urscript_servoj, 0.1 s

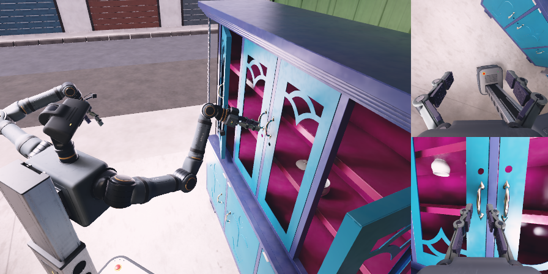R joints 60 19 88 -37 -92 28, 633 -511 1233, 46 -82 -34, 87 49 0, 30. L joints 22 104 120 115 -83 -152, 417 326 1109, 25 -20 -95, -7 -98 19, 106. Torso joints 649. Camera -333 -787 1835, 72 40 -56, 49 -87 0
servoj([1.0409, 0.3231, 1.5360, -0.6407, -1.6037, 0.4813]) # right
rq_move(183) # right
servoj([0.3799, 1.8085, 2.1018, 2.0143, -1.4511, -2.6551]) # left
rq_move(0) # left
set_torso([0.649])

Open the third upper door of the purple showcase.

servoj([1.0408, 0.3302, 1.5303, -0.6334, -1.5990, 0.4849]) # right
servoj([0.3806, 1.8070, 2.1020, 2.0133, -1.4523, -2.6546]) # left
